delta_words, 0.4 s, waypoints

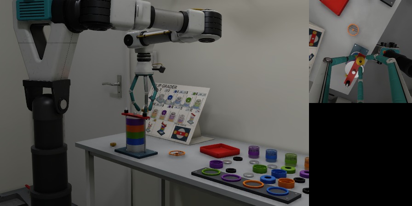R -43 276 1718, 0 100 0, -77 0 -64, 40, tips 0 -26 200, 23 14 200, -23 13 199. Base. Camera 1283, 0 14 99, 100 1 0

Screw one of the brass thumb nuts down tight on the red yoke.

R right 0 ccw 57 close 1t500500500i500500500m500500500
